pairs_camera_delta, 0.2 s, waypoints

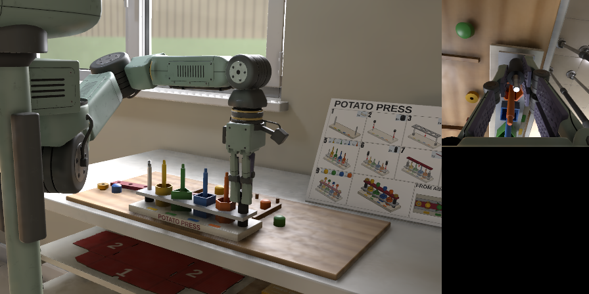R 48 94 989, -3 98 20, -46 16 -87, 19. Base. Camera 1184, 3 -98 -19

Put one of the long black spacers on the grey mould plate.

position x=+0 y=+0 z=+0 grip=+13 | base forward=+0 left=+0 turn_left=+0.0
